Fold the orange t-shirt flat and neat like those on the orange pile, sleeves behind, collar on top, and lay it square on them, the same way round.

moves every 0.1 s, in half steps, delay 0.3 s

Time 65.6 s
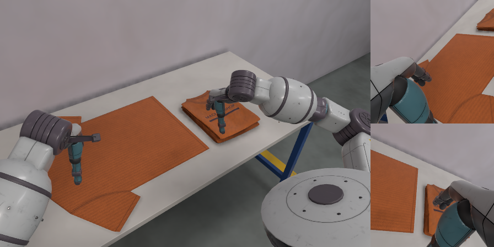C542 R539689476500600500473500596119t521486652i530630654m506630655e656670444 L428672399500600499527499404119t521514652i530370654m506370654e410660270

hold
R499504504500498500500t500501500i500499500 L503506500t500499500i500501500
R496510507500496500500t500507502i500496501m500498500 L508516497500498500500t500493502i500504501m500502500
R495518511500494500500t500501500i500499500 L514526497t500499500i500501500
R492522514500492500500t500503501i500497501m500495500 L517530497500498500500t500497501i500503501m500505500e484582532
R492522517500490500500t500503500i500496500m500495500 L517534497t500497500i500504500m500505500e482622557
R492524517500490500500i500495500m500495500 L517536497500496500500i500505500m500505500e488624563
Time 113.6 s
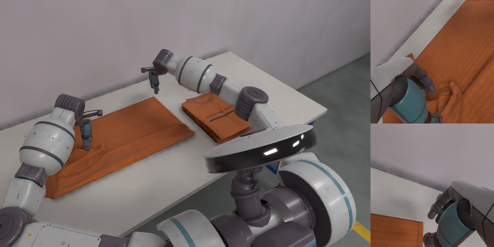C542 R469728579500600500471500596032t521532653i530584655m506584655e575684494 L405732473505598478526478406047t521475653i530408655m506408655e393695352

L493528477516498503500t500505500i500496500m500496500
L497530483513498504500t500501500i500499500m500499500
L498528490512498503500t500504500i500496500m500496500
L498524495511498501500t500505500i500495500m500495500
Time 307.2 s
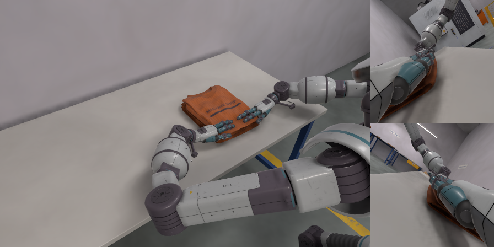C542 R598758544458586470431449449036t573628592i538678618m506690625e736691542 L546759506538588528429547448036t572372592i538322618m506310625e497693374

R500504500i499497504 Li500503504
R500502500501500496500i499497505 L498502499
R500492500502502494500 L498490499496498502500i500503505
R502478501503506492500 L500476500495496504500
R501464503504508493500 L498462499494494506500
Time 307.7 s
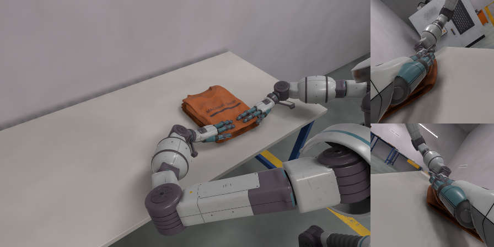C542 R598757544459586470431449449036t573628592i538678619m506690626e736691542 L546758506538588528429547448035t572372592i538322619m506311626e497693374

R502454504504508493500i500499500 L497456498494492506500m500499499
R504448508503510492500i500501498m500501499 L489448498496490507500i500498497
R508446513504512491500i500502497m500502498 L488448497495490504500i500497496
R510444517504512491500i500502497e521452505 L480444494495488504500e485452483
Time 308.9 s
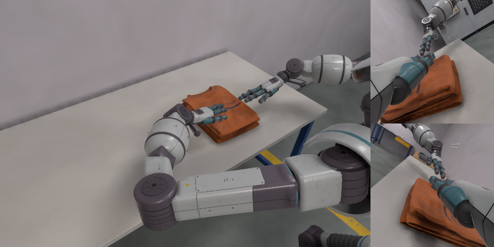C542 R605730555469594484414466462035t573628592i537677619m506690626e747670543 L534731503523594524438533429035t572372592i538323619m507311626e491671365

R540454566506512492500 L426454484493488507500e498466477
R542458567504512491500 L426460481492488504500e499466480
R542464567503512492500 L425462483494488506500
R542468567503510492500 L426466484494488506500
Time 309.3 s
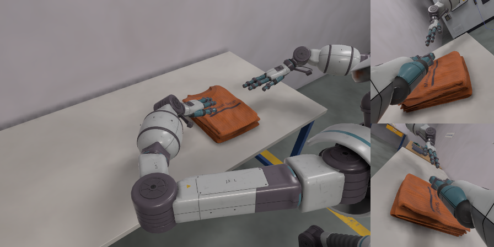C542 R613720568474596490409472470035t573628592i537677619m506690626e751664542 L520720500517596522443527422035t572372592i538323619m507311626e490664359

R540474566503510492500e506480499 L429470483495490504500
R535476560503508492500 L435474485495492504500
R530478552503508495500 L444480486495494504500
R519488532502504497500 L464486493498496503500
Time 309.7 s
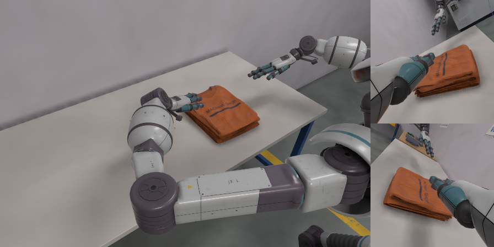C542 R622712581478597494405478477035t573628592i537677619m506690626e754660541 L505713496512598519449522417035t572372592i538323619m506311626e490658355

hold
R502500501501500498500
hold
hold
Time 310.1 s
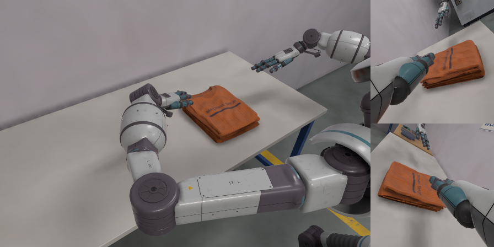C542 R627709590481598496404480481035t573628592i537677619m506690626e755657541 L495709494510598517452520415035t572372592i538323619m506311626e490656353

Lt511507504i499505506m500502502
Lt527535522i496515516m500512511
Lt520571545i494533527m499533522
Lt482602556i494535525m499550524
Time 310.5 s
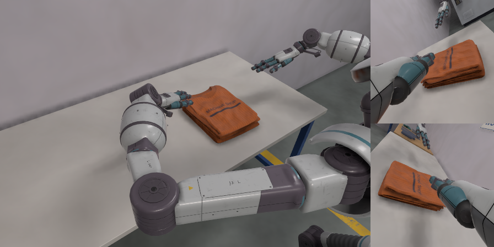C542 R627709590481598497404481481035t573628592i537677619m506690626e755657541 L495709494509598517452520415035t573372592i538323620m507311626e490656353

Lt426612541i496532519m499543517
Lt434575520i498519509m500526507
Lt453540501i499510504m500511502
Lt485515496
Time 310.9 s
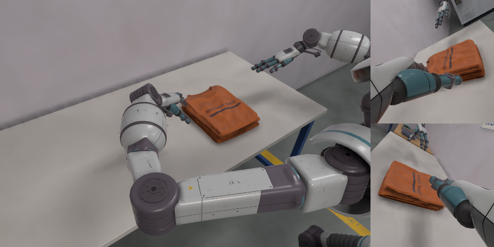C542 R627709590481598497404481481035t573628592i537677619m506690626e755657541 L495709494509598517452519415068t594435634i532351645m506342648e490656353

Lt492506498
Rt508495502i499495506m500498502
Rt526468520i497487514m500486513
Rt521432543i494469526m500465523
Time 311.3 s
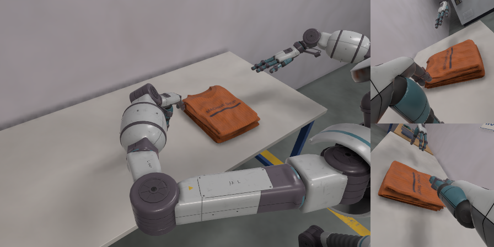C542 R627709590481598497404481481035t573628592i537677619m506690626e755657541 L495709494509598517452519415119t525512653i530370654m506369655e490656353

Rt487400557i494460527m499453523
Rt431388544m499461514
Rt428419521i498481509m500474507
Rt450458503m500487503
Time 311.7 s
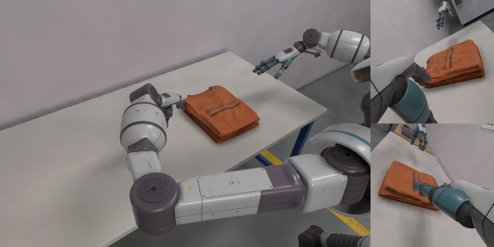C542 R627709590481598497404481481048t596601609i534664634m506675639e755657541 L495709494509598517452519415119t522514652i530370654m506369655e490656353

Rt482483496i500496502
Rt494494498i500498501
hold
hold
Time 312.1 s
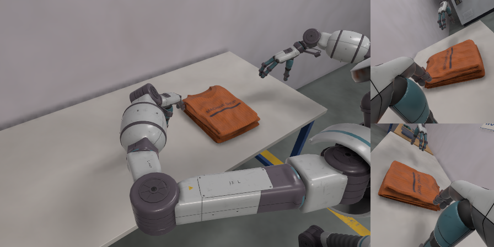C542 R627709590481598497404481481119t526491654i530631653m506631655e755657541 L495709494509598517452519415119t522514652i530370654m506369655e490656353

Rt499500500
hold
hold
hold
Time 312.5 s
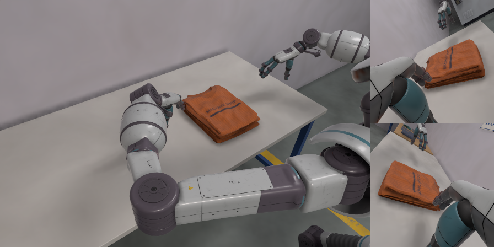C542 R627709590481598497404481481119t522486652i530630654m506630655e755657541 L495709494509598517452519415119t522514652i530370654m506369655e490656353

hold
hold
hold
hold
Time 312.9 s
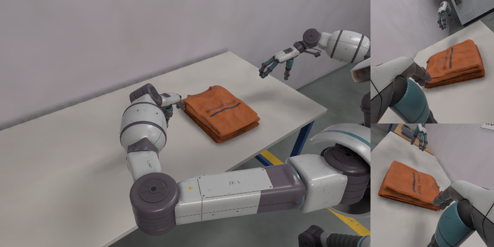C542 R627709590481598497404481481119t521486652i530630654m506630655e755657541 L495709494509598517452519415119t522514652i530370654m506369655e490656353

done
